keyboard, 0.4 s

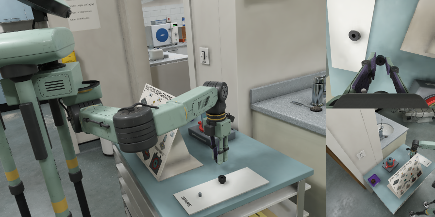R 145 492 859, 0 100 0, -61 0 79, 23. Base. Camera 547, -4 32 95, 99 12 0

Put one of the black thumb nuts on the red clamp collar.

> d29 r34 w85 e26 x8
